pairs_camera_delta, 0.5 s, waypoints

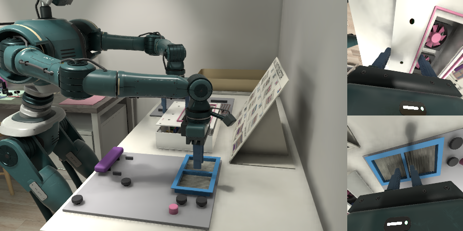R 68 126 895, 2 95 32, -24 32 -92, 26. L 8 -19 1200, 1 95 32, 97 6 -21, 73. Base. Camera 462, -2 -95 -32

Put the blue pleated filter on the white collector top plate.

R: position x=-1 y=+20 z=+7 | L: position x=-1 y=+9 z=+2 rotation rx=+0.0 ry=+0.0 rz=-0.1 grip=-10 | base forward=+0 left=+0 turn_left=+0.0
